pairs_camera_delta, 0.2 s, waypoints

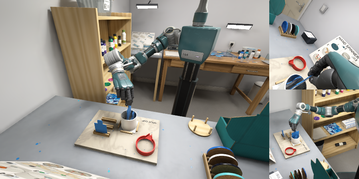R -30 61 564, 5 95 30, 44 25 -86, 0, tips 15 42 124, 23 51 125, 7 49 124, -10 43 56, -22 42 51. Base. Camera 1363, 3 -86 -50

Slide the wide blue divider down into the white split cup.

position x=+0 y=+5 z=+3 grip=+1 thumb thumb_x=+3 thumb_y=+14 thumb_z=-5 index index_x=-2 index_y=-10 index_z=-4 middle middle_x=-1 middle_y=-5 middle_z=-3 ring ring_x=+0 ring_y=+0 ring_z=+0 little little_x=+0 little_y=+0 little_z=+0 | base forward=+0 left=+0 turn_left=+0.0
